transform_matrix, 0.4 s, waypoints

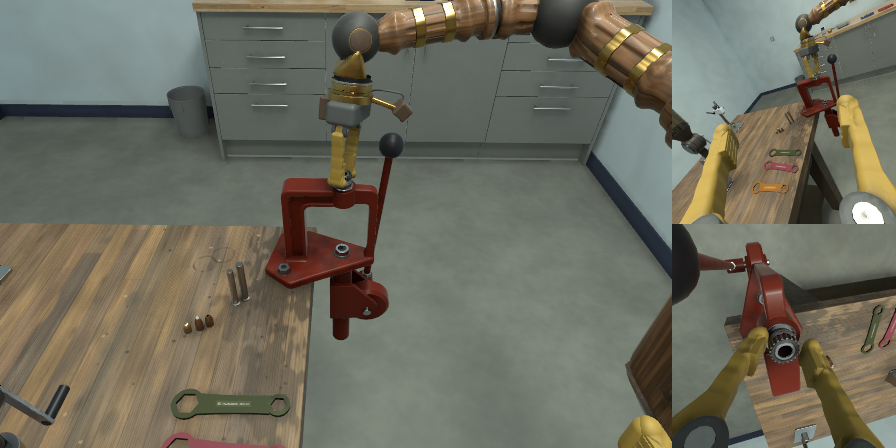R 500 -451 198, 8 21 -97, 34 91 23, 34. L 378 91 365, 39 -92 -7, -91 -37 -19, 100. Camera 502 197 620, 1 -77 -63, -100 -2 0
right matrix: -0.936 0.343 0.082 0.500 0.352 0.911 0.213 -0.451 -0.002 0.229 -0.974 0.198; gripper: 0.034
left matrix: -0.149 -0.910 0.387 0.378 -0.139 -0.368 -0.919 0.091 0.979 -0.190 -0.072 0.365; gripper: 0.100

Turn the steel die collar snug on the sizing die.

right matrix: -0.867 0.485 0.116 0.500 0.499 0.844 0.198 -0.452 -0.002 0.230 -0.973 0.199
left matrix: -0.149 -0.910 0.386 0.378 -0.138 -0.368 -0.920 0.091 0.979 -0.190 -0.071 0.365
